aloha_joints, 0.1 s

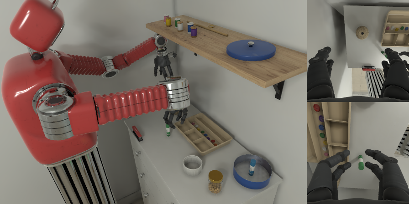R joints 85 7 -113 73 -87 65 58, 520 12 123, 0 3 -100, -99 -14 0, 36, tips 18 -26 147, 18 26 147, -18 26 147, -18 -26 146. L joints 56 23 -32 75 44 -115 114, 598 264 252, 0 0 -100, 0 -100 0, 126, tips 18 74 147, 18 -74 147, -18 -74 147, -18 74 147. Torso joints 716. Camera 59 -841 902, 32 77 -55, 89 -44 -10
[0.977, 0.407, -0.563, 1.302, 0.769, -2.011, 1.989, 1.00, 0.018, 0.074, 0.147, 0.018, -0.074, 0.147, -0.018, -0.074, 0.147, -0.018, 0.074, 0.147, 1.482, 0.126, -1.967, 1.276, -1.521, 1.128, 1.014, 0.29, 0.018, -0.026, 0.147, 0.018, 0.026, 0.147, -0.018, 0.026, 0.147, -0.018, -0.026, 0.146, 0.716]

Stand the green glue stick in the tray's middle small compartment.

[0.978, 0.407, -0.563, 1.302, 0.769, -2.011, 1.988, 1.00, 0.018, 0.074, 0.147, 0.018, -0.074, 0.147, -0.018, -0.074, 0.147, -0.018, 0.074, 0.147, 1.475, 0.048, -1.969, 1.243, -1.531, 1.152, 0.976, 0.29, 0.018, -0.027, 0.147, 0.018, 0.027, 0.147, -0.018, 0.027, 0.147, -0.018, -0.026, 0.146, 0.716]
